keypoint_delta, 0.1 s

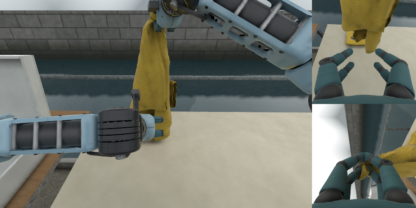R 17 15 515, -16 26 95, 4 97 -26, 0, tips 19 -3 131, 19 6 133, -19 8 134, -19 -6 132. L -34 299 354, 12 62 78, 99 -8 -8, 49, tips 19 33 131, 19 -32 131, -19 -32 131, -19 33 131. Base. Head 0 32. Camera 615, 0 53 85, 100 0 0

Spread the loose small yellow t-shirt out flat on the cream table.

R500500500500495501500504499t500522486i500464474m500462473r500536475 L500500500504500499495500500t500500500i500500500m500500500r500500500
